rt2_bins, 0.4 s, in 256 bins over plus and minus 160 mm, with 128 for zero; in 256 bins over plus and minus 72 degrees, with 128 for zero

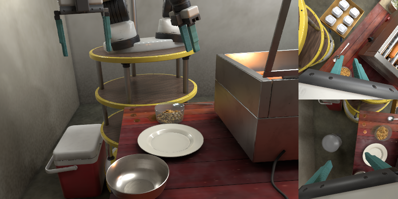R 550 -353 293, 0 0 -100, 0 100 0, 110. L 469 34 246, 2 27 -96, 98 16 6, 32. Camera 1266 -424 392, -88 31 -35, 35 94 -6

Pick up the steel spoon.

0 128 128 128 128 128 128 0 105 120 87 133 134 94 181
